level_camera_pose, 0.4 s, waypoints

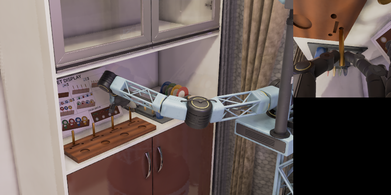R -104 864 1982, 33 76 56, -82 -6 57, 5, tips 0 -16 175, 30 98 175, 0 13 177, -30 94 176. Camera 970, 0 37 93, 100 1 0
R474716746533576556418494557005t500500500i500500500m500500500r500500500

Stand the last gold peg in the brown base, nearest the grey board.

R474716746532577556418493557000t500518491m500470484
